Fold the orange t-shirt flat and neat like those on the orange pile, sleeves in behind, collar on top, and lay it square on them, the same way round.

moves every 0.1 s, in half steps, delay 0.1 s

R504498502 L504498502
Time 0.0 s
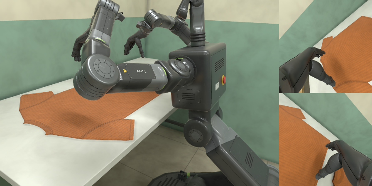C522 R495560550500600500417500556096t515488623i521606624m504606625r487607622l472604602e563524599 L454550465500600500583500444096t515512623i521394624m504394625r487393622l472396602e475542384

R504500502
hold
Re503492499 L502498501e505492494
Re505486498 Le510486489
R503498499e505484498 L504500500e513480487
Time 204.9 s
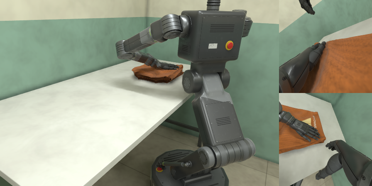C522 R597569623504598479481521596096t515488623i521606624m503606625r488607622l472604602e673508640 L560617643534591522417541462030t556397574i526356597m504346602r482355597l460377585e480556567

L494446495499496502500e478450505
L489440495495490506500
L487438496488484510500
L479436496485480513500
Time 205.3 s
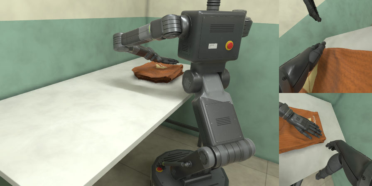C522 R597569623504598479481521596096t515488623i521606624m503606625r488607622l472604602e673508640 L558606643532592522418538458030t556397574i526356597m504346602r482355597l460377585e475544568

L472434497484478514500
L461432498484478514500e511344519
L451432500481476515500e521356508
L439436501481474515500e514386489
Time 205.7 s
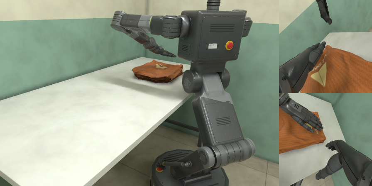C522 R597569623504598479481521596096t515488623i521606624m503606625r488607622l472604602e673508640 L552593642520597515423525442030t556397574i526356597m504346602r482355597l460377585e475514574

L432440502481476515500e500426473
L427442504484478514500e480468459
L421446506484476514500e474494458
L418454504484478514500e475500461
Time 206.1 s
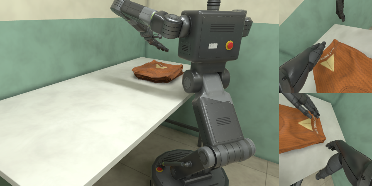C522 R598569623504598480481521596096t515488623i521606624m504606625r488607622l472604602e673508640 L535579642506600504434507425030t556397574i526356597m504346602r482355597l460377585e473497567

L418462504484480514500e486490471
L422468504487482513500e489492477
L427472504488482512500e487506480
L433476505491486509500e490506484
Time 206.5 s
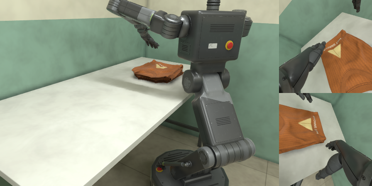C522 R597569623504598480481521596096t515488623i521606624m504606625r488607622l472604602e673508640 L520572643498600494445494417030t556397574i526356597m504346602r482355597l460377585e471496562

L443482503492488507500
L466490501496494504500
L489496499498498504500
L501498498
